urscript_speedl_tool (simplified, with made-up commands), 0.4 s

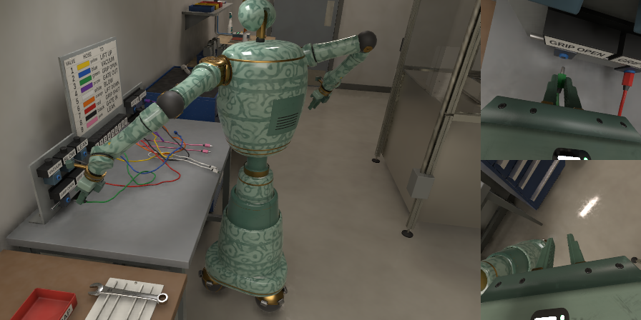R 438 674 1922, -30 87 39, 78 0 62, 26. L -536 769 1081, -49 87 6, 13 0 99, 14. Base. Camera 827, 2 47 88, 100 -5 0

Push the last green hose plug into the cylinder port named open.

right: speedl(in_tool([0.000, 0.000, 0.000, 0.00, 0.00, 0.00]), a=5)
right: rq_move(196)
left: speedl(in_tool([0.000, -0.001, -0.001, 0.00, 0.00, 0.00]), a=5)
left: rq_move(255)
set_base([0.000, 0.000, 0.000])
